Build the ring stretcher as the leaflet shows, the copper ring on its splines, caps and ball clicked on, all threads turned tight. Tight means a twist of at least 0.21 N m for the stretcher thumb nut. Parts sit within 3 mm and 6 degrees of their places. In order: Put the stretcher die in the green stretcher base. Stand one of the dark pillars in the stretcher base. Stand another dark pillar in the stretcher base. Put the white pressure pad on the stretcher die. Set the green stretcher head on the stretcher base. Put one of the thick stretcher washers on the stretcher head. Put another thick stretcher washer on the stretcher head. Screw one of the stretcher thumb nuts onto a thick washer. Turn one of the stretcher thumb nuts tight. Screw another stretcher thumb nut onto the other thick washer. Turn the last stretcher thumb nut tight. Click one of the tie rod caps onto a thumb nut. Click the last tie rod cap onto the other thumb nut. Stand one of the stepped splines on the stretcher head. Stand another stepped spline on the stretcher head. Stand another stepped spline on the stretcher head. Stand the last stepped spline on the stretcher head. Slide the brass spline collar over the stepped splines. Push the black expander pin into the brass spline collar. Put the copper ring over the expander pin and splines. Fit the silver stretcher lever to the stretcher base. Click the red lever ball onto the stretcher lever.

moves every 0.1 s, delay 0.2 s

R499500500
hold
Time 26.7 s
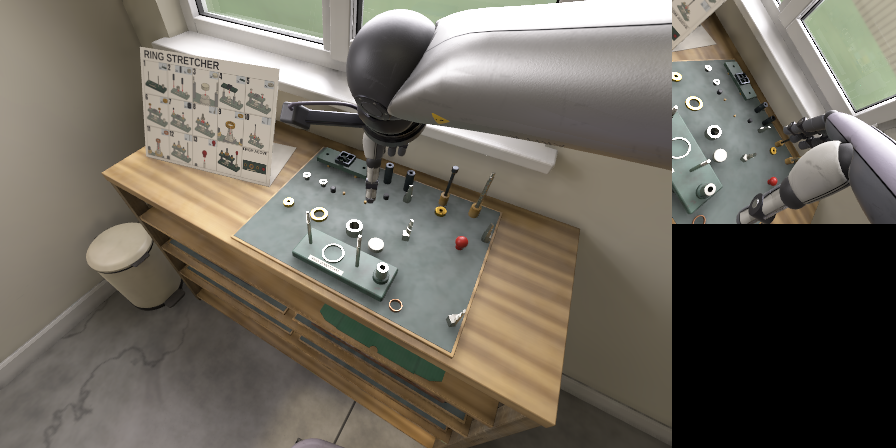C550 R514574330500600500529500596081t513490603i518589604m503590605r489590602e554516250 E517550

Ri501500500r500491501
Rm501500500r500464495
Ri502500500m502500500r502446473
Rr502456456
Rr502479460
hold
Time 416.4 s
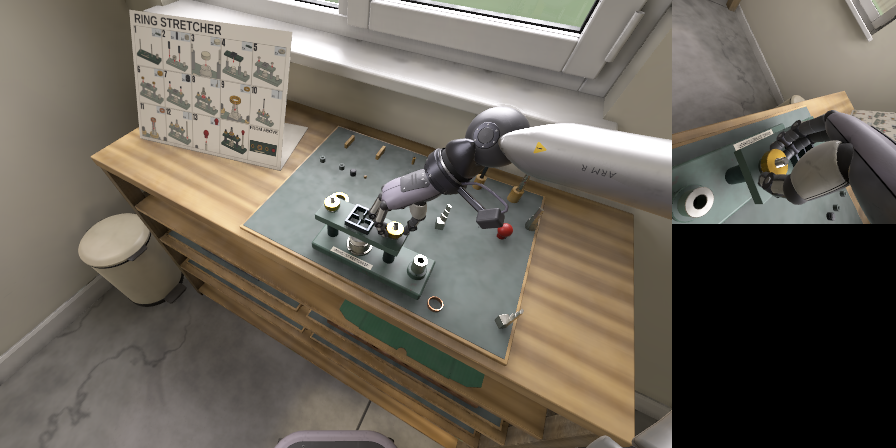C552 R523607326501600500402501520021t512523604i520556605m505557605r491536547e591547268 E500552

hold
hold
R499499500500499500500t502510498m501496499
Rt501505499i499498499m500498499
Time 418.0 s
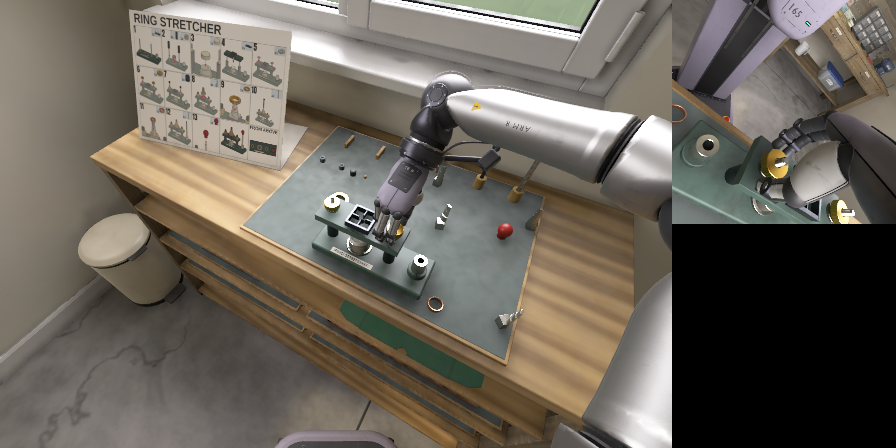C552 R524607326501600501442501419031t512518605i520561605m505561605r491534554e578553286 E500552

R499499499500425499500e461489514
R499499499500425499500e460473504
R499498499500424499500e460459493
R499498499500424499500m501501500e463453484
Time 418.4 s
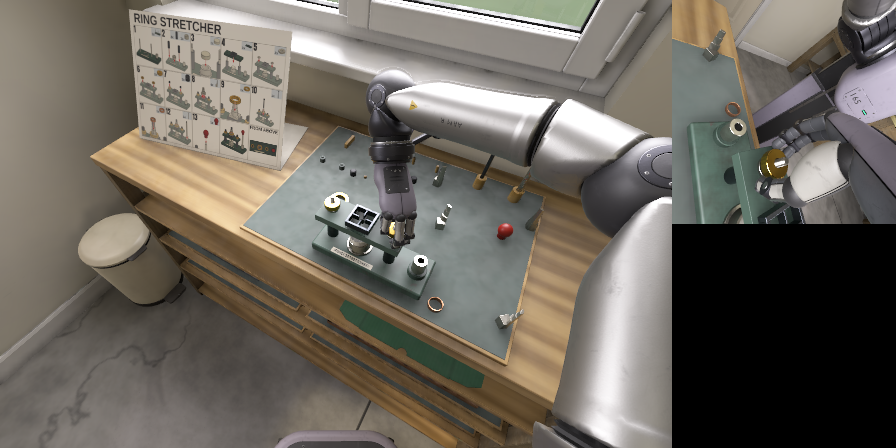C552 R523607326499600501519501402031t512518605i520561605m505561605r491534555e565553294 E500552

R500498499499425499500e472455479
R501498499499425499500
R501499499499425499500
R500499499499425499500
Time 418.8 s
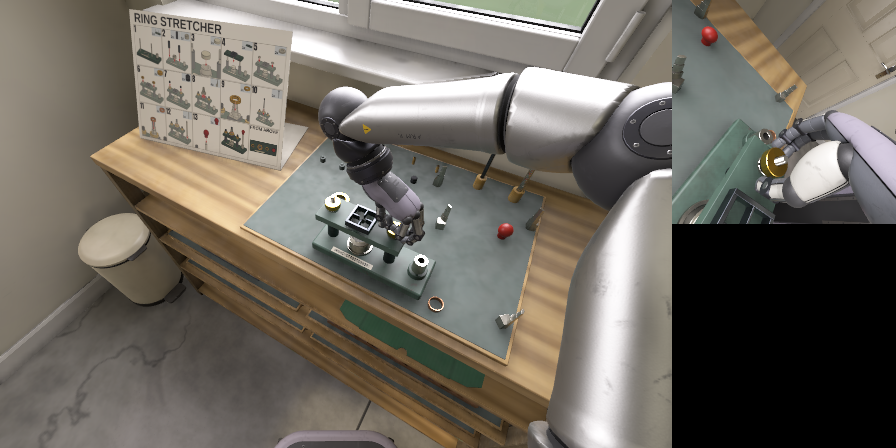C552 R523607326499600501585501447031t512518605i520561605m506561605r491534555e554540291 E500552

R499499499500425500500
R499499499500424500500
R499499499500424500500
R499499499500424500500
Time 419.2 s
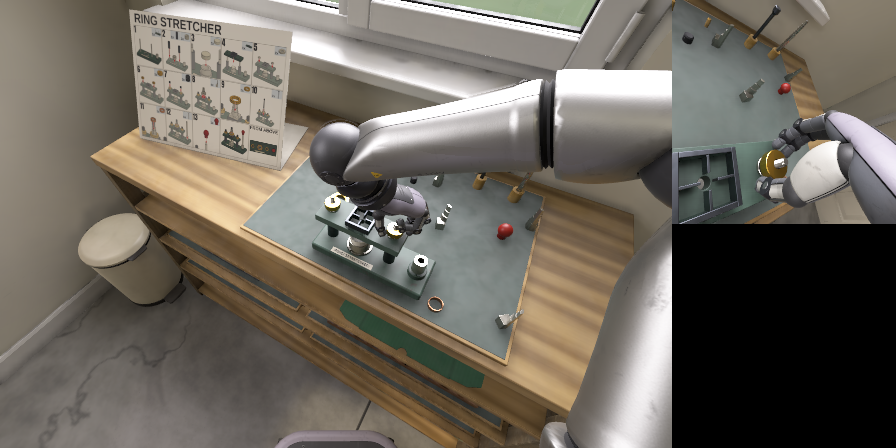C552 R524607326500600500597500526031t512518605i520561605m506562605r491534555e557533284 E500552

R498499499500425500500
R498499498501425500500
R498499498501425500500
R499499499501425500500e557543468
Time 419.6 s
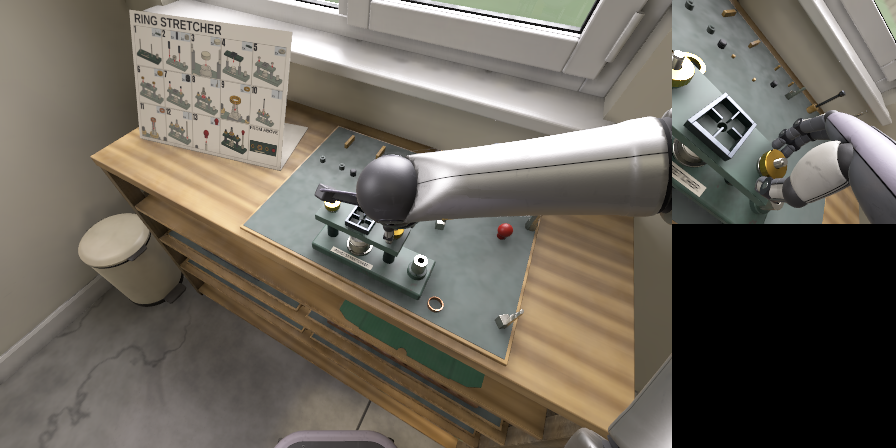C552 R523607326499600499547501588031t512518605i520561605m506562605r491534555e574534276 E500552

R499499499501428500500
R500499500501432500500
R500498501502447501500
R499498502502467501500
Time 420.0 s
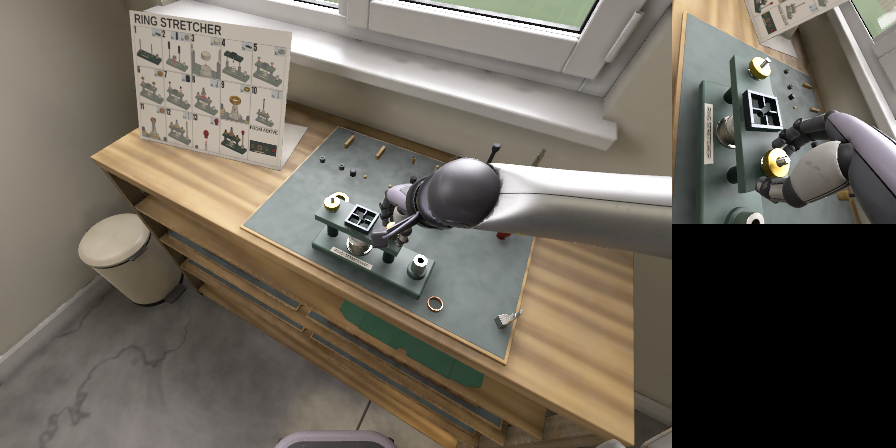C552 R523607326500600498469502595031t512518605i520561605m506562605r491534555e591546266 E500552

hold
hold
hold
hold
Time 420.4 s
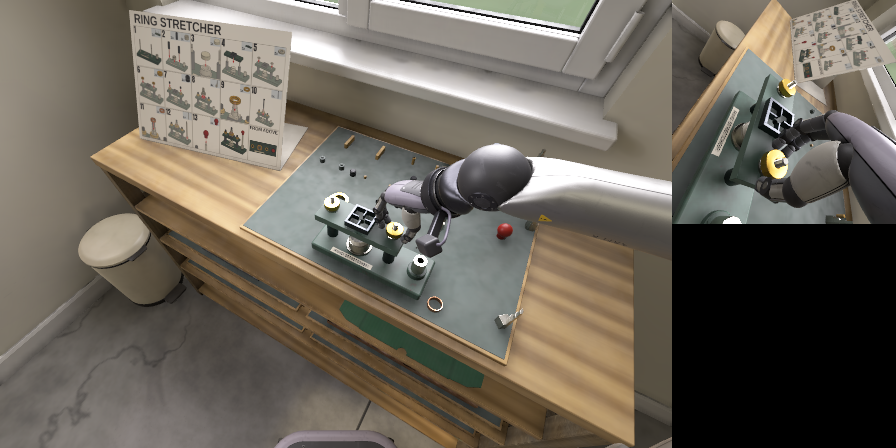C552 R523607326500600500437500577031t512518605i520561605m506562605r491534555e596552263 E500552

Rt500502500i500499500m500499500
R500500500500501500500t500506500i500495500m500495500
hold
R499500499500502500500t500505500i500495500m500495500
R499499499500502500500t501500500i500494500m500495500
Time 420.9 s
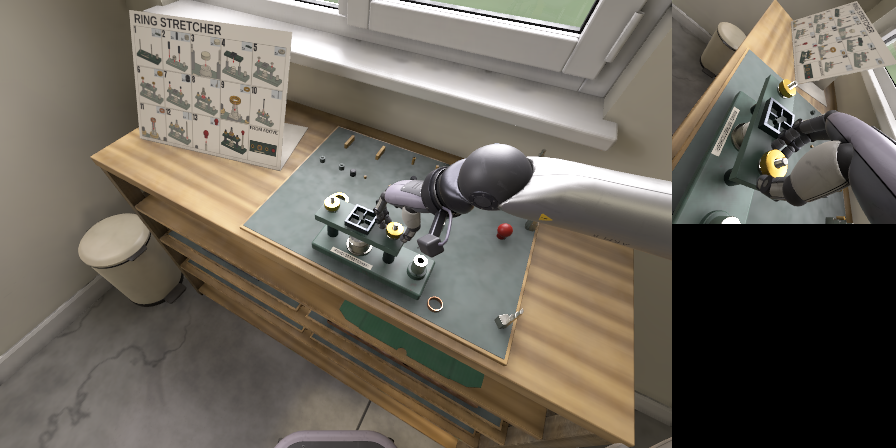C552 R523607326500600500436500577026t512520605i520559605m506559605r491534555e597553263 E500552

R499500499500503500500t501503499i499498499m500499499
R499500500500505499500t501508498i499497499m499497499r500500499
R499500499500521499500t501513497i499496498m499496498r500500497
R499499499500538499500i499494499e488482506
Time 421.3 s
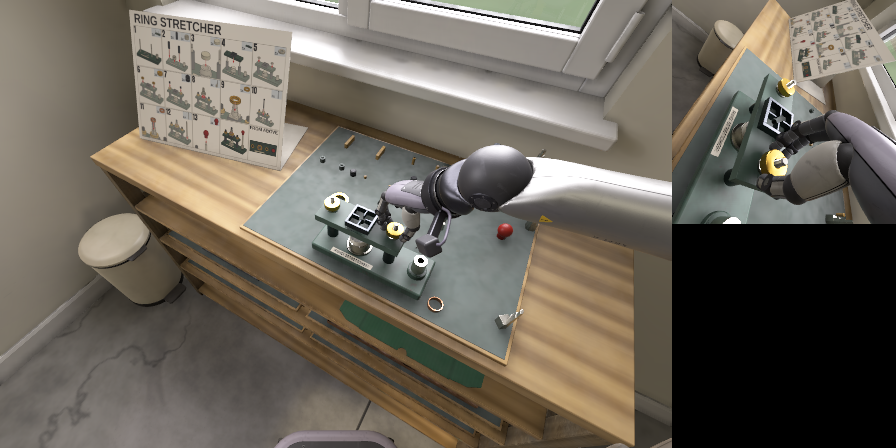C552 R523607326500600500438500579023t512521605i520556606m506557605r491534555e597552263 E500552

R499499500500555500500t502512497m500495498
R499499500501565500500m500494498r500500498
R499499500502571500500i499493498r500500498
R499499500502574500500r500500498
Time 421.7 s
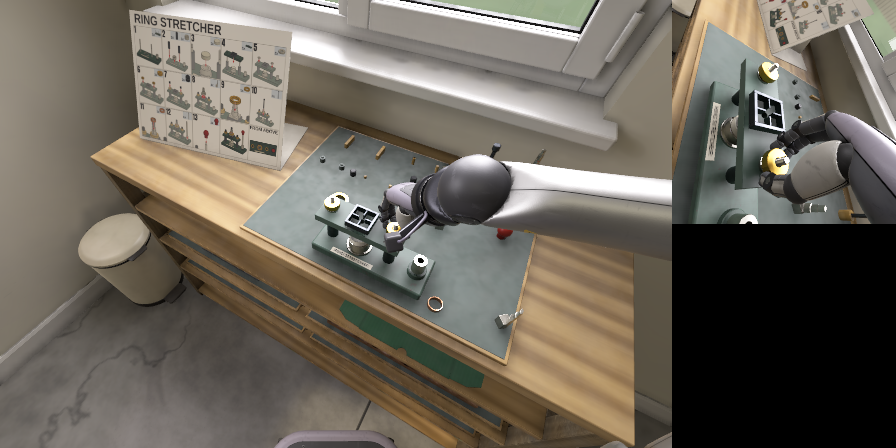C552 R523607326501600498474502597021t512523604i520557606m505557605r491534552e593548265 E500552

R499499501502576500500
R500499500502576499500r500501498
R499499500501576499500
R499499500501575499500
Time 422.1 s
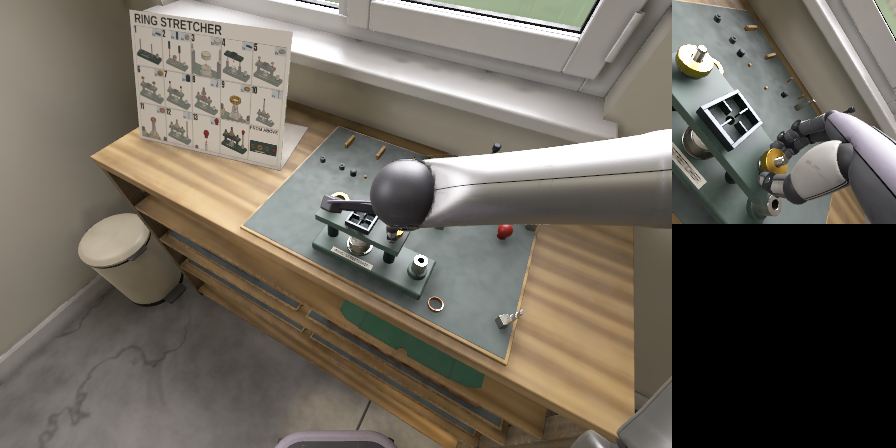C552 R524607326499600499551501586021t513522604i520556605m505556605r491534550e578536274 E500552

R499499499501575499500t501512497m500496499r500501498
R499499499501575499500
R499499499500575499500
R499499499500575499500
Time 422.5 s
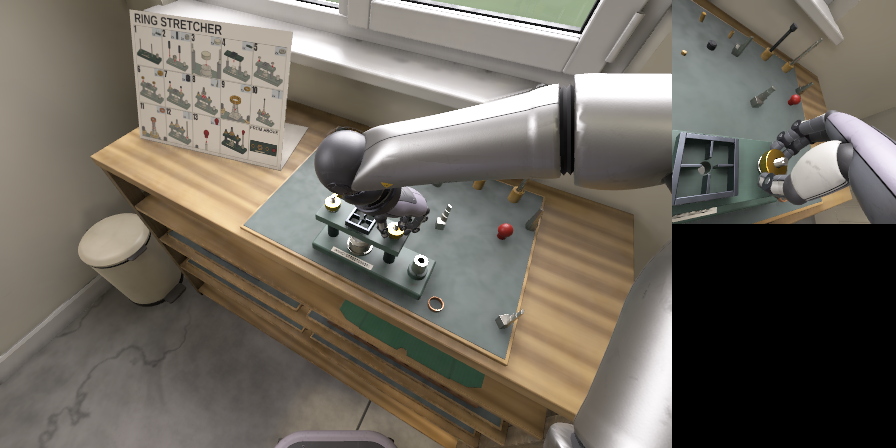C552 R524607326499600500598501521021t512522604i520556605m505556605r491535548e560533283 E500552

R500499499500575499500
R500499499500575500500
R499499499500574500500
R499499499500574500500
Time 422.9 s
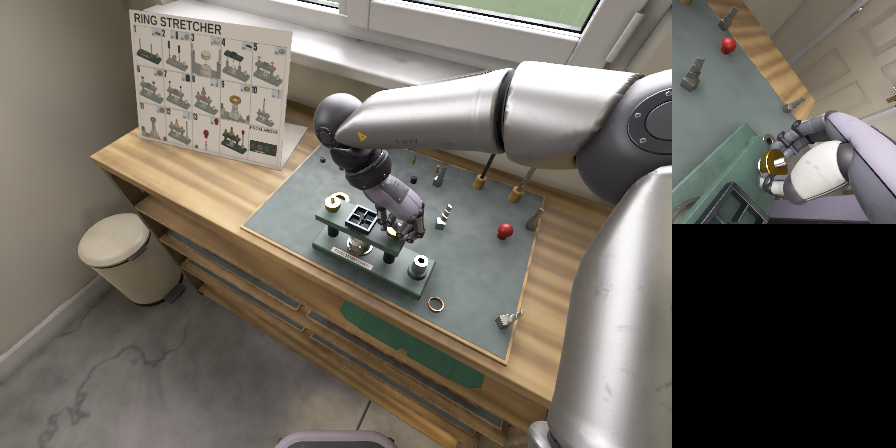C552 R524607326500600500582500443021t512522604i520556605m505556605r491536547e552536289 E500552

R499499499500575500500
R499499499500575500500e538514497
R499499499500575500500e554522492
R499500499499575500500e566530486
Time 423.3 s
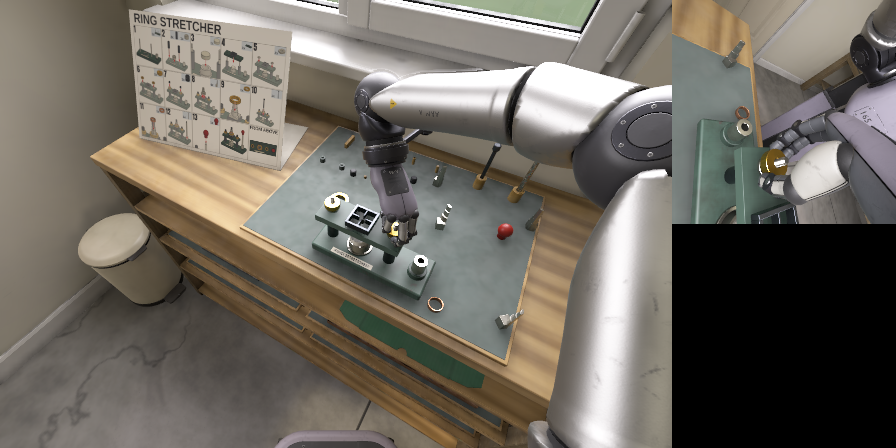C552 R523607326500600501515501401021t512522604i520556605m505556605r491536547e554540291 E500552

R499499499499575500500e569533478
R499499499499576500500
R499499499499576500500
R499499499500576500500e546500455
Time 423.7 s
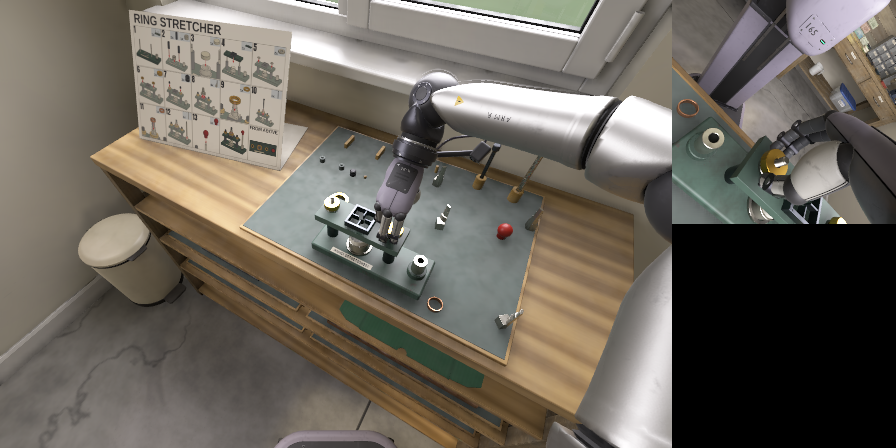C552 R523607326500600501439501421021t512522604i520556605m505556605r491536547e572548288 E500552

R499499499500575501500
R499499499500575501500
R499499499500561502500
R499499499501539502500
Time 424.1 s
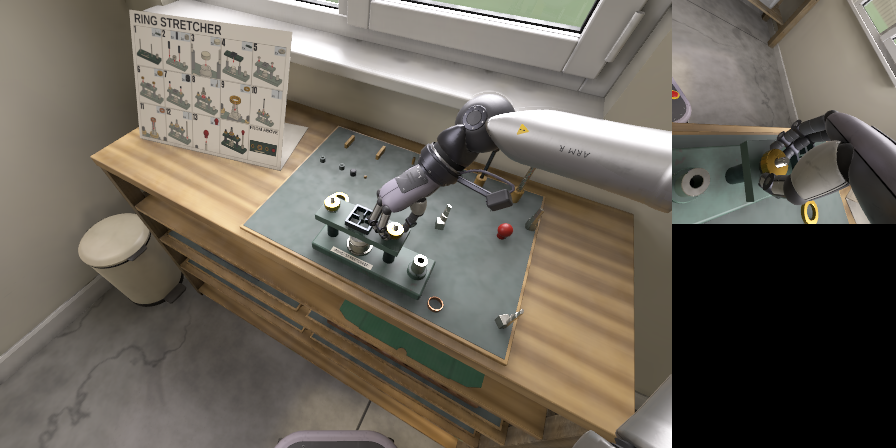C552 R523607326502600500400502502021t511522604i520556605m505556605r491536547e589548271 E500552

hold
hold
hold
hold
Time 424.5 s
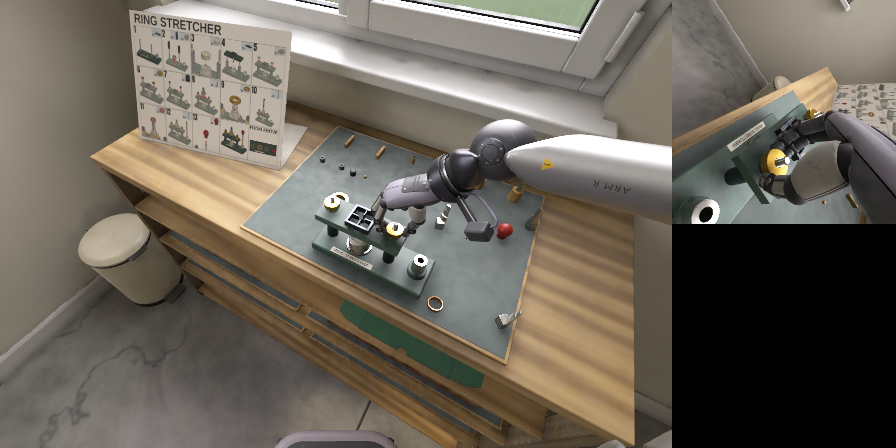C552 R523607326500600500406500534021t511522604i520556605m505556605r491536547e591545265 E500552

Rt503511498m500495498
R499499500500499500500t502505499i499497499m500497499
R499499500500498500500t500499500i500501500m500501500
Rt500499500i500502500m500502500
R499499499500494499500t500497500i500503500m500503500
R499500499500476499500t500497500i500503500m500504500
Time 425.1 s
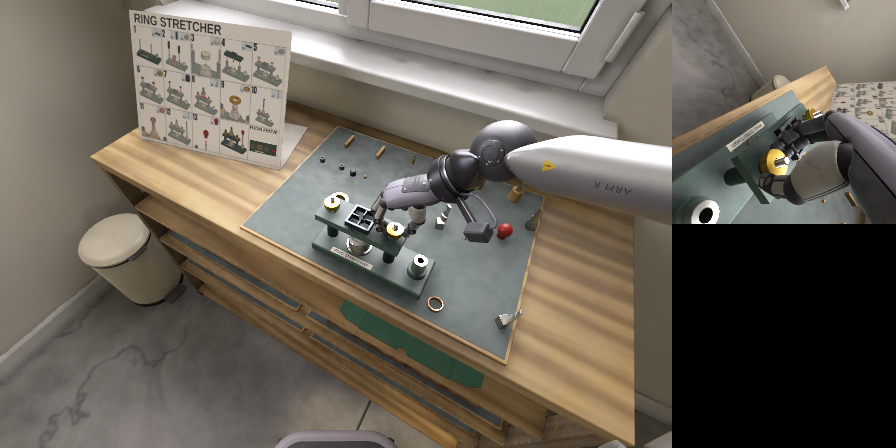C552 R523607326500600500406500534023t511521605i520557605m505557605r491536547e591545265 E500552

R499500500500454499500m500503500
R499500501499437500500r500499503
R499500500499429501500t501499500r500499504
R498499500499426501500r500499505
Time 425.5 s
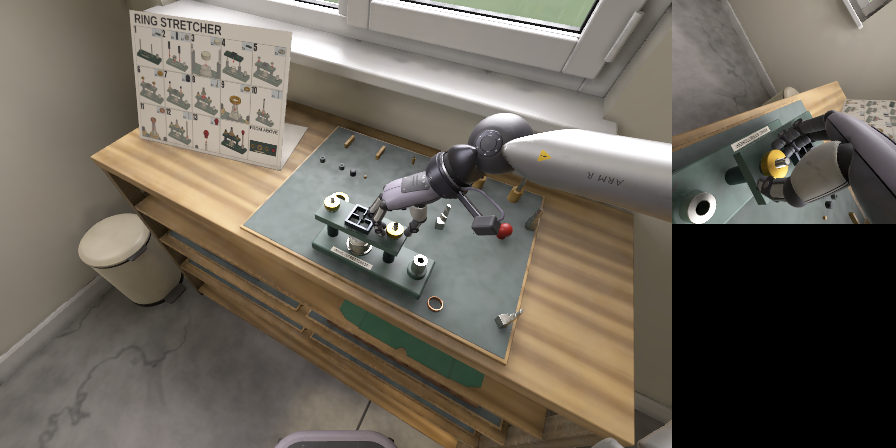C552 R524607326501600500401501514030t511518605i520560605m505561605r491536547e591547269 E500552

R497499499499425501500r500499505
R498499499499425501500r500499504
R498499499499424501500
R499499499499425501500
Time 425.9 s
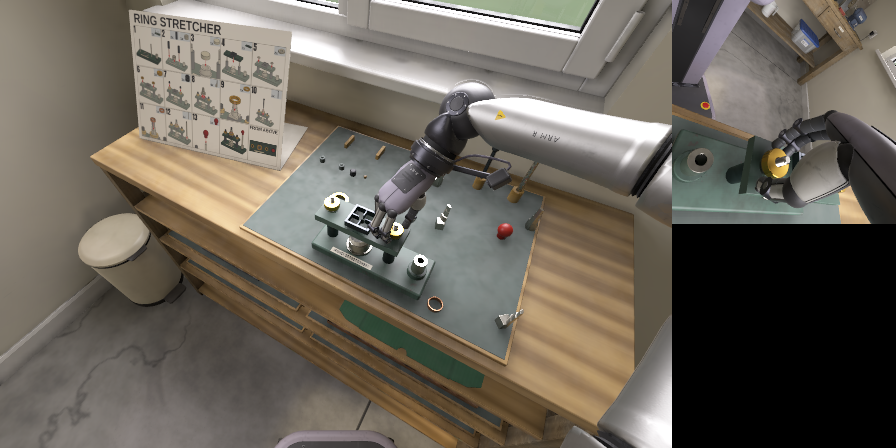C552 R524607326501600501419501441031t512518605i520561605m505561605r491534553e581552283 E500552

R499499499499425500500r500500501
R499499499500425499500e462491514
R498499499500425499500e462477505
R498498499500425499500e461461494
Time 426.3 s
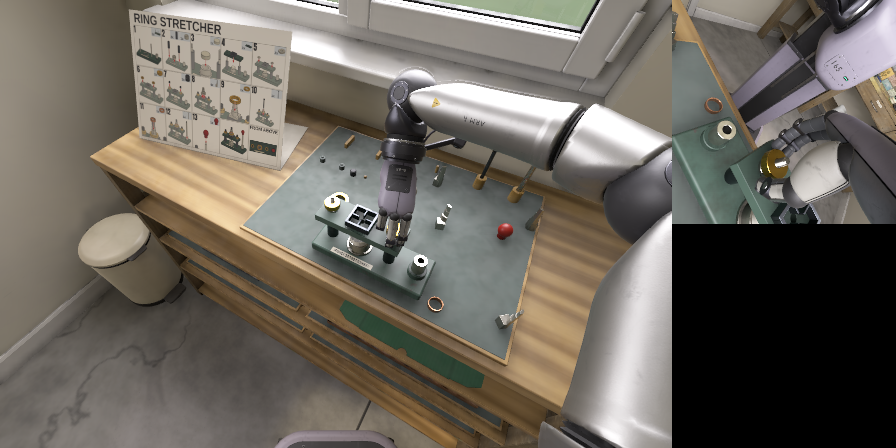C552 R524607326499600500488500401031t512518605i520561605m505561605r491534555e568553293 E500552

R499498499500425499500e464453485
R500498499499425499500
R501498499499425499500e493469481
R501499499499425499500
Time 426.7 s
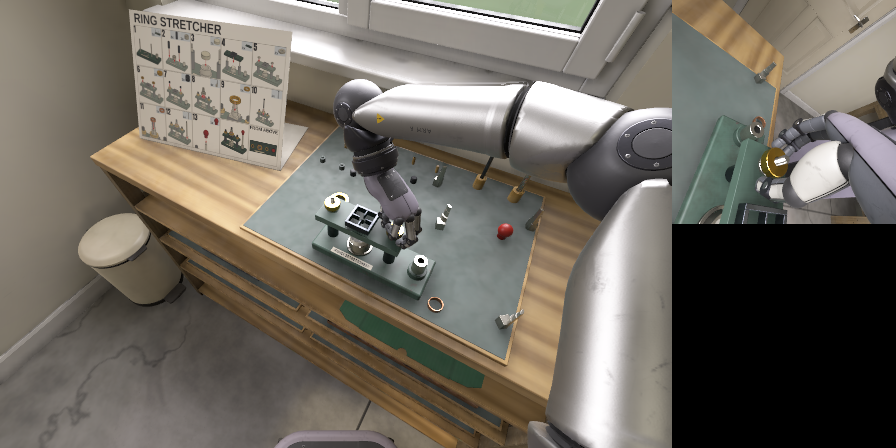C552 R523607326499600501564501423031t512518605i520561605m505561605r491534556e556544293 E500552

R500499499500425499500
R499499499500425500500
R499499499500425500500
R499499499500425500500
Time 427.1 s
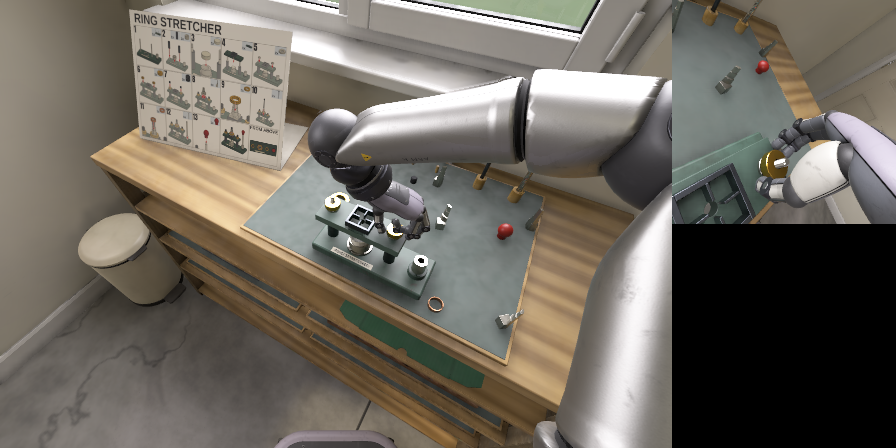C552 R524607326500600500600500494031t512518605i520561605m505561605r491534556e556535287 E500552

R499499499500425500500
R498499499500425500500
R498499498500425500500
R498499498501424500500
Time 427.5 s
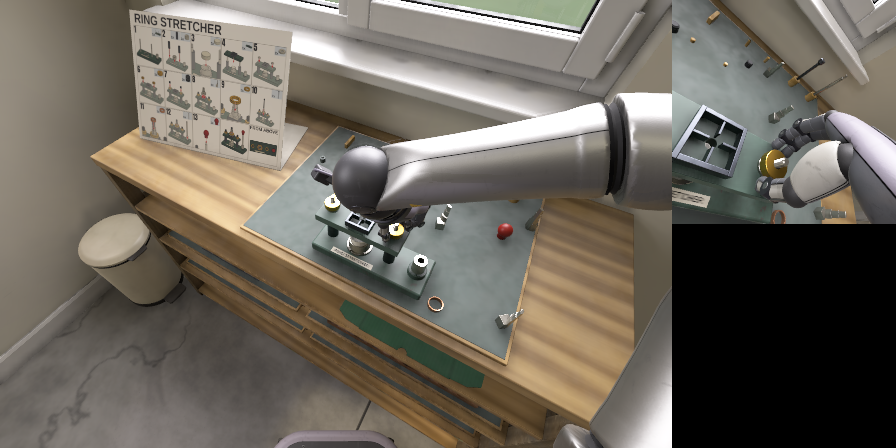C552 R524607327499600500572501569031t512518605i520561605m505561605r491534556e570534279 E500552

R499499499501425500500
R500499499502428500500
R500499500502433500500
R499498501502447501500
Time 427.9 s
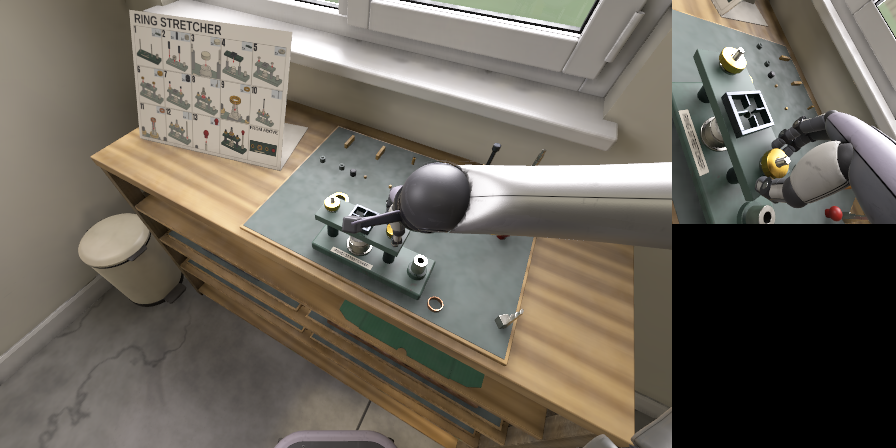C552 R523607326500600498499502600031t512518605i520561605m505561605r491534556e588543269 E500552

R499498502502467501500
hold
hold
hold
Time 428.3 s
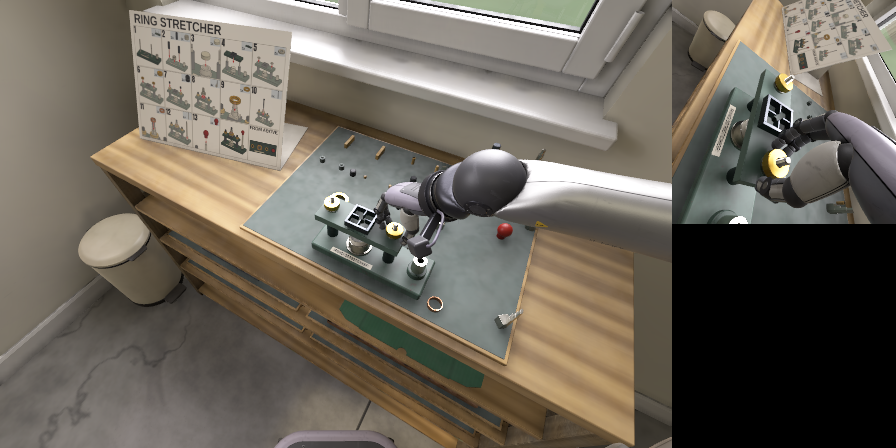C552 R523607326500600500441500581031t512518605i520561605m505561605r491534556e596552263 E500552

hold
Rt500501500i500499500m500499500
Rt500505500i500495500m500495500
R499500499500501499500
R499500499500502499500t500505500i500495500m500495500
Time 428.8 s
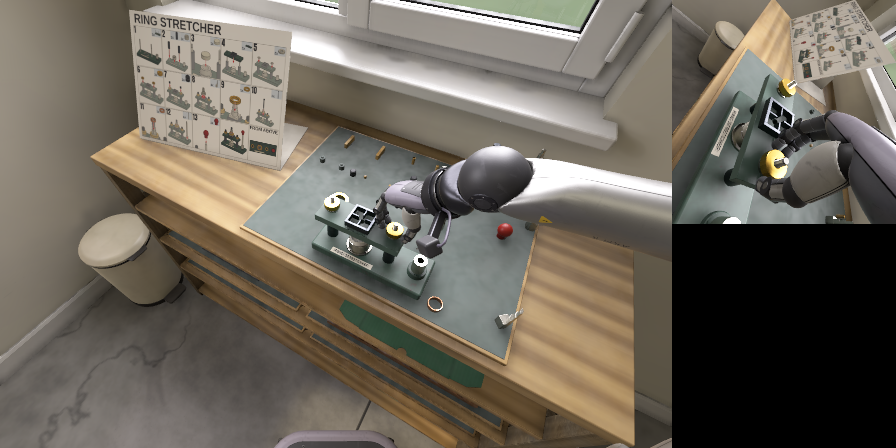C552 R523607326500600500437499578031t512518605i520560605m505561605r491534556e597553263 E500552

R499500499500503500500t501500500i500499500m500495500
Rt501506499i499497499m500497499
R499500500499505500500t502516495i498492498m500493497r500500498
R499500499499521500500t503526491i498488496m500489495e495493503
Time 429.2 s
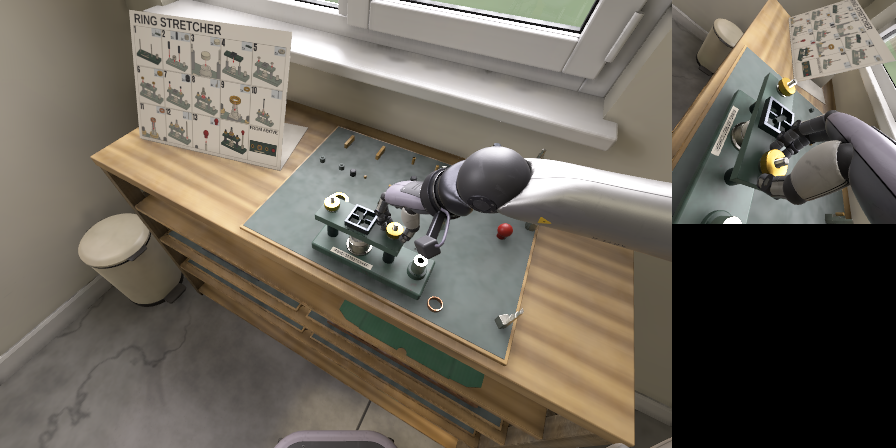C552 R523607326500600501439500579024t512521605i521557606m505557606r491534556e597552263 E500552

R499500499500540499500t503527490i498487496m499488495r500500497
R499499500500555499500i498486495m499486494
R500499500501563500500i498486496r500500498
R500499500502567500500r500500498
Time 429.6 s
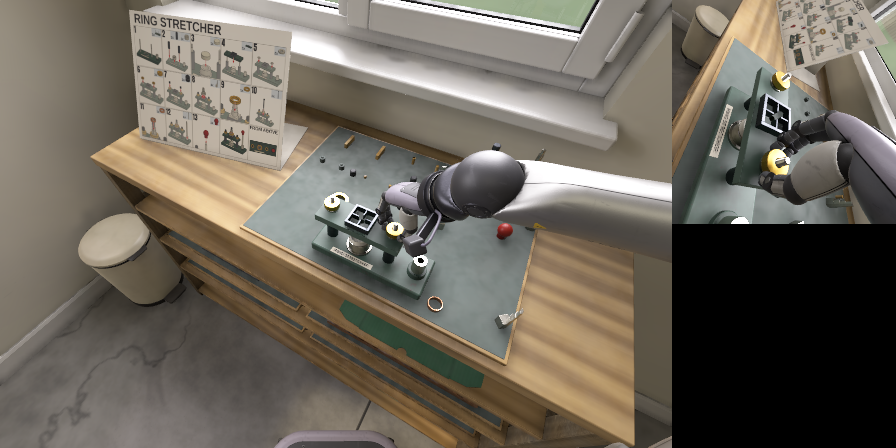C552 R523607326500600499453501588020t512523604i520556605m505557605r491534554e595550264 E500552

R500499500502568500500r500500498e449467531
R500499500502569499500
R500499500501569499500r500500498
R500500500501569499500
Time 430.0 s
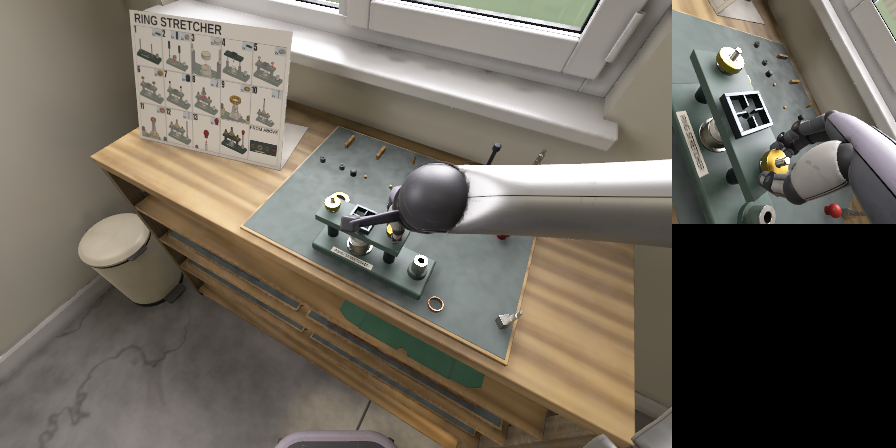C552 R523607326500600499521501598020t513523604i520556605m505556605r491534551e583539271 E500552

R500499499501568499500
R500500499501568499500t502526490i498487496m500488495r500501498
R500499499500568499500
R500500499500568499500
